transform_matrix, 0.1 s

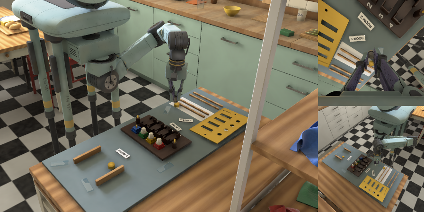R 536 154 110, 0 1 -100, -80 -59 -1, 14. Base. Camera 1330 -679 770, -62 58 -53, 67 74 1
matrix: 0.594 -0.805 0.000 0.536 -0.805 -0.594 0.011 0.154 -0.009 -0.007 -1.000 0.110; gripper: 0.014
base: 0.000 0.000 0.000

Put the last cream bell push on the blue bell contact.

matrix: 0.381 -0.924 -0.001 0.534 -0.924 -0.381 -0.001 0.075 0.001 0.001 -1.000 0.110; gripper: 0.008
